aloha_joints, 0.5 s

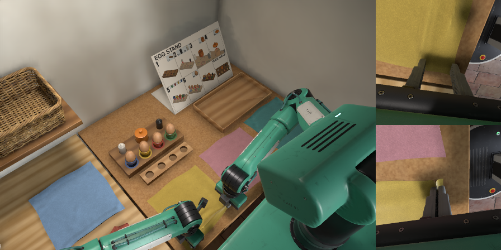R joints 54 45 -103 131 -136 80 3, 301 -159 13, 1 0 -100, -100 0 -1, 2. L joints 63 24 -109 124 53 -81 16, 312 46 25, -1 0 -100, -100 1 1, 44. Torso joints 718. Base. Camera 90 266 1070, 44 -43 -79, -69 -72 1
[1.107, 0.424, -1.904, 2.161, 0.926, -1.411, 0.286, 0.40, 0.934, 0.792, -1.802, 2.295, -2.380, 1.402, 0.060, 0.02, 0.718, 0.000, 0.000, 0.000]

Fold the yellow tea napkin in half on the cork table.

[1.087, 0.421, -1.918, 2.139, 0.901, -1.396, 0.282, 0.40, 0.931, 0.792, -1.804, 2.290, -2.383, 1.399, 0.059, 0.03, 0.718, 0.000, 0.000, 0.000]
